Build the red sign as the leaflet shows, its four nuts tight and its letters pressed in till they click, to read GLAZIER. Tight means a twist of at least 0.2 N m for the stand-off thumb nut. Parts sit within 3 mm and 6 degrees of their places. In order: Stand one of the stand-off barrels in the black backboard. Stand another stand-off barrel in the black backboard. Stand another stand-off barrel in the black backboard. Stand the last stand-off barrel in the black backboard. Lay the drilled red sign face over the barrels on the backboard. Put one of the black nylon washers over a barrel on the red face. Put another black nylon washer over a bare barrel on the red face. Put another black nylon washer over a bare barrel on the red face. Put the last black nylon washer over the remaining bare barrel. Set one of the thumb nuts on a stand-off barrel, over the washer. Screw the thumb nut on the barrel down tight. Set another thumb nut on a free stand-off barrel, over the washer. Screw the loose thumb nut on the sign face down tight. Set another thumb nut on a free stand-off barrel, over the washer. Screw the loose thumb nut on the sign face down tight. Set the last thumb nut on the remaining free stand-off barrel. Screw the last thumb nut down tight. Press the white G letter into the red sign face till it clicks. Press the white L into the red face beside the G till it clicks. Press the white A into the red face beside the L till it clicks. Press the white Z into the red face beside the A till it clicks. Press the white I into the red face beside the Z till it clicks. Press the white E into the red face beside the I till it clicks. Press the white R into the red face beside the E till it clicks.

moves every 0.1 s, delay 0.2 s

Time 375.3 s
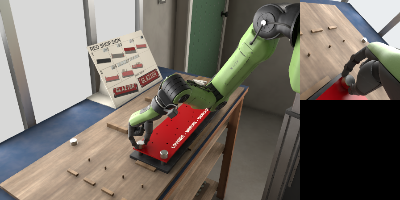C527 R494629423500600500401500517000t502536624i527559625m507545569r490542562e562610472

Rt512510497i494492496
Rt512510496i494491496
Rt512512496i494490496
Rt512513495
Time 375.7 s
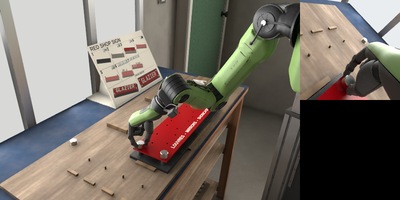C527 R494629423500600500401500517006t506533625i522562625m507545569r490542562e562610472

hold
Rt505501499i498500500
Rt503499500i498502500
Rt502497500i499504500
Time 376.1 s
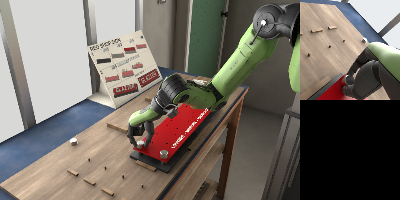C527 R494629423500600500401500517009t514531624i516565625m507545569r490542562e562610472

Rt499497500
Rt492499500i506501500
R500501500t487503500i512497500
Rt485507500i514494500
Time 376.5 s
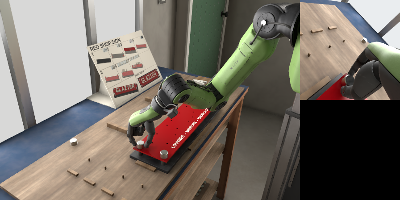C527 R494629423500600500401500517014t516528624i515569625m507545569r490542562e562610472

Rt491508499i509493499
Rt499509499i501491498
Rt507511498i495489497
Rt510512498i494488497
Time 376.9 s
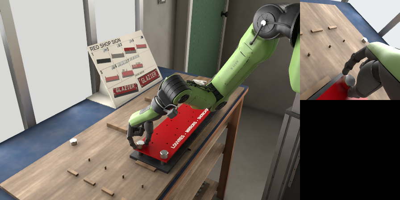C527 R494629423500600500401500517006t500533624i530563625m507545569r490542562e562610472

Rt511508499i495491498
Rt511508499i495492497
Rt512508499
Rt512509497i495491496
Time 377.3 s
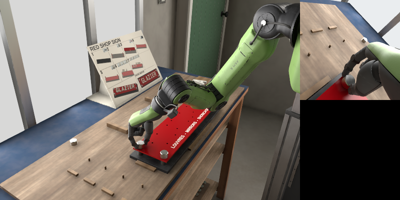C527 R494629423500600500401500517001t502536624i527559625m507545569r490542562e562610472

Rt512510497i494491496
Rt513511496i494490496
Rt512512496i494489496
Rt511514495
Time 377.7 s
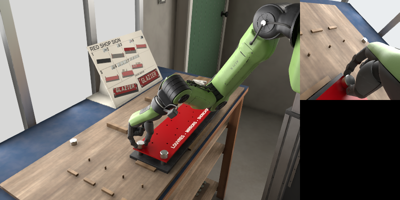C527 R494629423500600500401500517006t506533624i523562625m507545569r490542562e562610472

hold
Rt504500500i499501500
Rt502497500i500504500
Rt500497500
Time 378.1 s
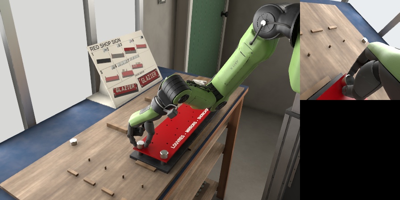C527 R494629423500600500401500517009t516530624i515565625m507545569r490542562e562610472

Rt496498500i504502500
Rt489501500i510499500
Rt485505500i513495500
Rt487507500i512493500
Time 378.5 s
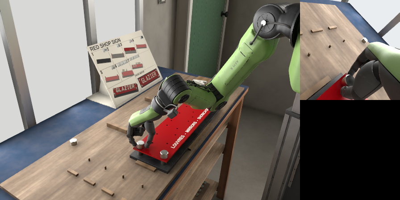C527 R494629423500600500401500517015t514527625i517568625m507545569r490542562e562610472

Rt495509499i504492499
Rt504511499i497490498
Rt510513498i493488497
Rt512509499i495492498
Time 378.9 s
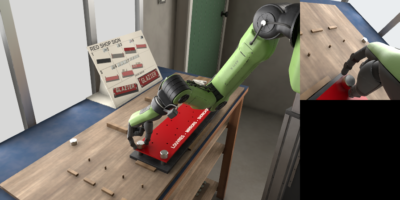C527 R494629423500600500401500517005t500534625i530562625m507545569r490542562e562610472

hold
Rt511508499i495492497
Rt511509497i495492496
Rt512510497i494492496
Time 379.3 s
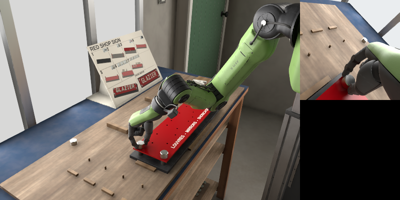C527 R494629423500600500401500517002t504535625i526559625m507545569r490542562e562610472

Rt512511496i495491496
Rt512512496i495490496
Ri496489496
Rt509514495
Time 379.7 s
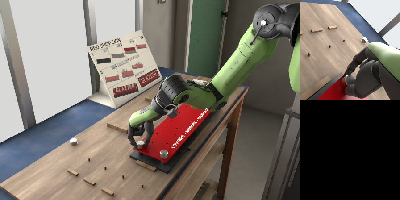C527 R494629423500600500401500517007t509532625i520563625m507545569r490542562e562610472

Rt504500499i498501500
Rt503497499i499503500
Rt502496499i499505500
Rt498497500i501503500
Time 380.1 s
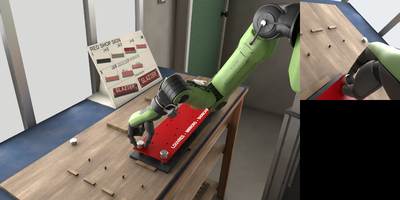C527 R494629423500600500401500517009t515531624i516565625m507545569r490542562e562610472

Rt491500500i507501500
Rt486504500i513496500
Rt486507500i514493500
Rt492508500i507493499
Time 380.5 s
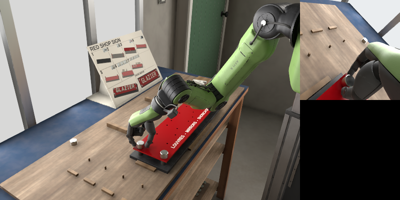C527 R494629423500600500401500517014t510528624i520568625m507545569r490542562e562610472

Rt501510500i500491499
Rt508512499i494488497
Rt510512498i494488497
Rt511508499i495492497
